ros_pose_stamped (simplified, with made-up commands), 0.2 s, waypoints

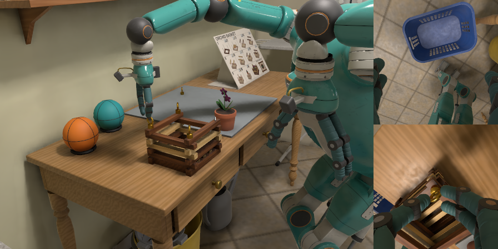R 619 11 173, 1 -2 -100, 22 -98 2, 13, tips 0 -16 145, 12 14 146, -12 14 146. L 310 424 218, 0 0 -100, 56 -83 0, 126, tips 0 75 145, 12 -74 147, -12 -74 147. Base. Camera 551 946 514, -5 -92 -39, -100 7 -5
right_pose: {position: {x: 0.6186, y: 0.0112, z: 0.1729}, orientation: {x: 0.994, y: 0.109, z: 0.002, w: 0.008}}
right_gripper: {position: 0.0128}
right_thumb: {thumb_x: 0.0000, thumb_y: -0.0158, thumb_z: 0.1447}
right_index: {index_x: 0.0115, index_y: 0.0141, index_z: 0.1456}
right_middle: {middle_x: -0.0115, middle_y: 0.0142, middle_z: 0.1458}
left_pose: {position: {x: 0.3098, y: 0.4237, z: 0.2184}, orientation: {x: 0.956, y: 0.293, z: 0.000, w: 0.002}}
left_gripper: {position: 0.1261}
left_thumb: {thumb_x: 0.0000, thumb_y: 0.0751, thumb_z: 0.1454}
left_index: {index_x: 0.0115, index_y: -0.0740, index_z: 0.1466}
left_middle: {middle_x: -0.0115, middle_y: -0.0740, middle_z: 0.1466}
base: {forward: 0.0000, left: 0.0000, turn_left: 0.000}

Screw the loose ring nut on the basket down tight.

right_pose: {position: {x: 0.6169, y: 0.0142, z: 0.1729}, orientation: {x: 0.932, y: 0.363, z: 0.000, w: 0.007}}
right_gripper: {position: 0.0181}
right_thumb: {thumb_x: 0.0000, thumb_y: -0.0182, thumb_z: 0.1450}
right_index: {index_x: 0.0115, index_y: 0.0175, index_z: 0.1465}
right_middle: {middle_x: -0.0115, middle_y: 0.0168, middle_z: 0.1463}
left_pose: {position: {x: 0.3100, y: 0.4236, z: 0.2188}, orientation: {x: 0.956, y: 0.293, z: 0.000, w: 0.003}}
base: {forward: -0.0001, left: 0.0001, turn_left: 0.000}
